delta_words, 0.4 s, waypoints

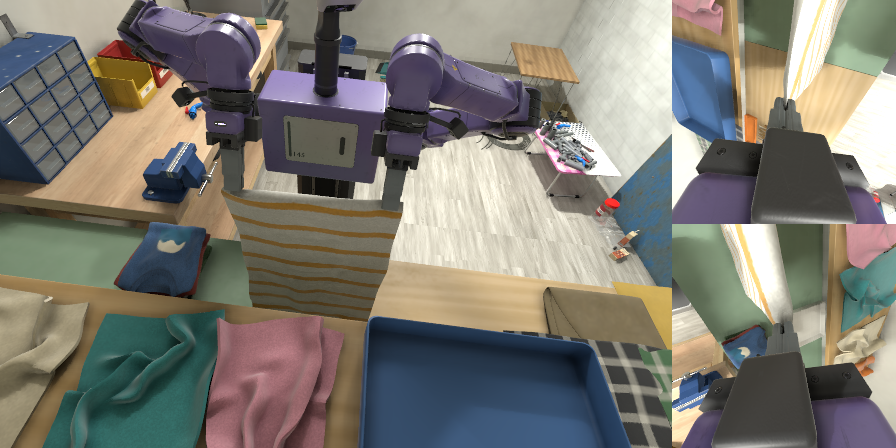R -152 424 446, -4 91 -41, -10 -41 -91, 3. L 120 424 416, -5 92 -40, 10 40 91, 4. Base. Camera 1686, 5 76 65, 100 -6 0

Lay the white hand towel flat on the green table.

R left 7 down 9 near 68 tipnear 8 tipleft 2 close 3 L left 9 down 10 near 68 tipnear 9 ccw 1 tipleft 1 close 4 B500500500
